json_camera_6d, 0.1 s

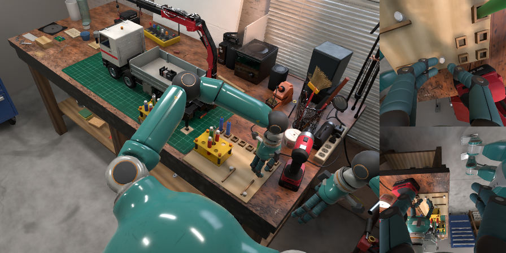R 339 213 860, -25 53 81, -67 51 -54, 110, tips 0 -64 146, 12 63 147, -12 63 147. L 266 157 1097, -1 72 69, 86 -34 37, 18, tips 0 18 146, 12 -17 147, -12 -17 147. Base. Camera 1735, 0 -73 -69
{"right": {"position": [0.339, 0.213, 0.860], "rotation": [0.702, 0.675, -0.227, -0.668, 0.512, -0.541], "gripper": 0.110, "thumb": [0.000, -0.064, 0.146], "index": [0.012, 0.063, 0.147], "middle": [-0.012, 0.063, 0.147]}, "left": {"position": [0.266, 0.157, 1.097], "rotation": [-0.504, -0.601, 0.621, 0.864, -0.341, 0.371], "gripper": 0.018, "thumb": [0.000, 0.018, 0.146], "index": [0.012, -0.017, 0.147], "middle": [-0.012, -0.017, 0.147]}, "base": [0.000, 0.000, 0.000]}

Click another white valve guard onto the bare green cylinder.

{"right": {"position": [0.339, 0.213, 0.860], "rotation": [0.702, 0.675, -0.227, -0.668, 0.512, -0.541], "gripper": 0.110, "thumb": [0.000, -0.064, 0.146], "index": [0.012, 0.063, 0.147], "middle": [-0.012, 0.063, 0.147]}, "left": {"position": [0.266, 0.159, 1.099], "rotation": [-0.504, -0.601, 0.621, 0.864, -0.341, 0.371], "gripper": 0.018, "thumb": [0.000, 0.018, 0.146], "index": [0.012, -0.017, 0.147], "middle": [-0.012, -0.017, 0.147]}, "base": [0.000, 0.000, 0.000]}
